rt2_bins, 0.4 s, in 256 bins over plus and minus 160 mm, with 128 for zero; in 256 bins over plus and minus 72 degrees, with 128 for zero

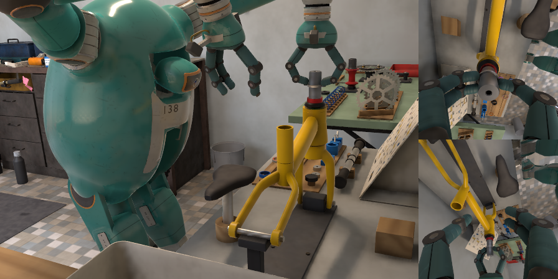R 384 -146 361, 12 33 -94, -94 34 0, 58, tips 0 -38 145, 12 37 147, -12 37 147. L 471 85 323, -1 -1 -100, -99 -14 1, 28, tips 0 24 129, 12 -22 131, -12 -21 131. Base. Camera 743 -920 522, -47 83 -30, 88 47 -6

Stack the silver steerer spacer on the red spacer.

0 128 128 128 128 128 128 139 128 128 128 128 128 128 128 128 128 128 128 109 128 128 128 229 128 128 128 128 128 128 128 128 128 128 128 128
